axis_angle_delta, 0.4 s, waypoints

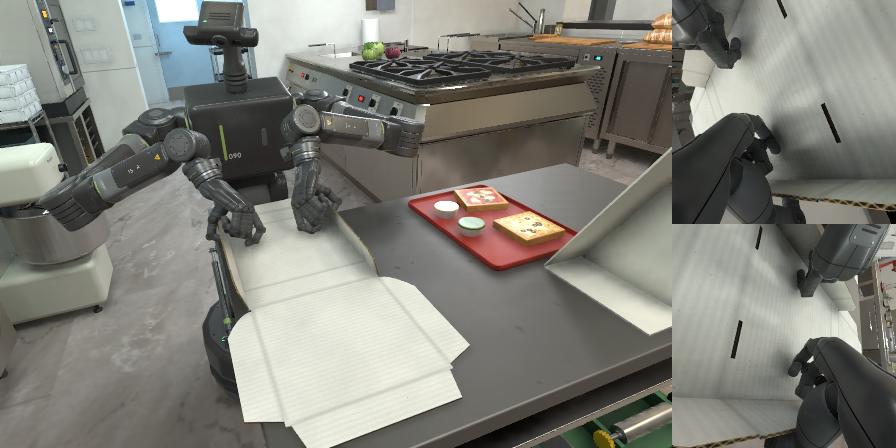R 533 -115 855, 33 -28 -90, 47 88 -10, 25, tips 15 20 105, 16 78 108, 6 44 75, -10 40 66, -21 39 60. L 534 97 863, 34 54 -77, -47 81 36, 26, tips 17 -19 106, 16 -75 108, 6 -43 74, -10 -40 66, -21 -39 59. Base. Camera 1316 -151 1279, -84 28 -46, 35 94 -6

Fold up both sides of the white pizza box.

right position: 0.1 0.2 -0.7; rotation: 1.00 0.03 0.00 4.6; gripper: 2.7; thumb: 0.0 -0.5 -0.2; index: 0.0 -0.1 0.0; middle: 0.0 0.0 0.0; ring: 0.0 0.0 0.0; little: 0.0 0.1 0.0
left position: 0.0 -1.0 0.2; rotation: -0.96 0.26 0.05 1.7; gripper: 2.7; thumb: -0.3 0.3 -0.3; index: -0.1 -0.5 0.1; middle: 0.0 0.0 0.0; ring: 0.0 0.0 0.0; little: 0.0 0.0 0.0
base: 0.0 0.0 0.0
